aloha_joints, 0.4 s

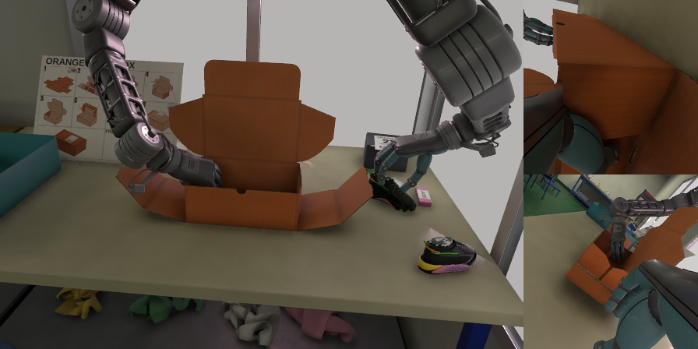R joints 25 37 -53 73 94 -93 -128, 335 -212 94, -18 23 -96, -79 54 28, 39, tips 15 20 125, 21 73 126, 4 74 125, -12 74 122. L joints -40 13 -67 79 -94 -77 60, -8 61 30, 38 61 -70, -82 57 5, 0, tips 17 -45 120, 21 -58 124, 4 -55 123, -12 -57 122. Torso joints 577. Base. Camera -333 -773 495, 45 78 -43, 87 -49 4
[-0.691, 0.224, -1.174, 1.373, -1.643, -1.338, 1.039, 0.00, 0.017, -0.045, 0.120, 0.021, -0.058, 0.124, 0.004, -0.055, 0.123, -0.012, -0.057, 0.122, 0.432, 0.653, -0.919, 1.269, 1.641, -1.629, -2.233, 0.41, 0.015, 0.020, 0.125, 0.021, 0.073, 0.126, 0.004, 0.074, 0.125, -0.012, 0.074, 0.122, 0.577, 0.000, 0.000, 0.000]

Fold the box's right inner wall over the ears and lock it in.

[-0.683, 0.209, -1.174, 1.333, -1.659, -1.357, 1.044, 0.00, 0.018, -0.057, 0.115, 0.020, -0.045, 0.119, 0.004, -0.054, 0.123, -0.012, -0.057, 0.122, 0.375, 0.598, -0.925, 1.194, 1.635, -1.583, -2.304, 0.41, 0.015, 0.019, 0.125, 0.021, 0.074, 0.126, 0.004, 0.074, 0.125, -0.012, 0.074, 0.122, 0.576, 0.000, 0.000, 0.000]
